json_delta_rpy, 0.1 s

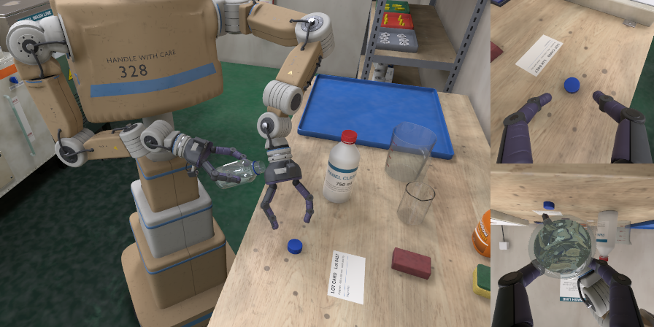R 414 99 145, 71 67 -21, -69 73 0, 50, tips 0 -42 146, 0 25 146. L 555 163 61, 62 -14 -77, -22 -98 0, 65, tips 0 41 146, 0 -41 147. Camera 1027 -214 690, -70 37 -61, 46 89 1

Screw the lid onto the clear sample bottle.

{"right": {"grip": 0.28}}
